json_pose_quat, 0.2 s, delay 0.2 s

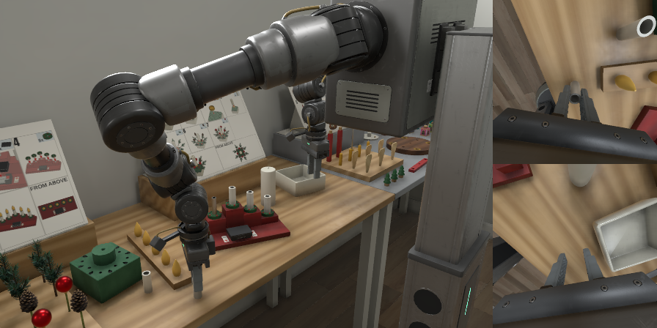R 379 -180 892, 0 0 -100, 88 -47 0, 32. L 305 416 820, 0 0 -100, 85 -53 0, 19. Base. Camera -339 942 1432, 63 -69 -36, -74 -67 -2
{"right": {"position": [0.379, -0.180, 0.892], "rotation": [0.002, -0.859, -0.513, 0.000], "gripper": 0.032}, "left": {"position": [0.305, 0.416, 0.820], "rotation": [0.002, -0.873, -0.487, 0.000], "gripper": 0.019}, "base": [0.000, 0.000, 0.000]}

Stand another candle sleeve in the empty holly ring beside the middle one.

{"right": {"rotation": [0.001, -0.859, -0.513, 0.001]}, "left": {"position": [0.305, 0.416, 0.830], "rotation": [0.001, -0.874, -0.487, 0.000], "gripper": 0.000}}
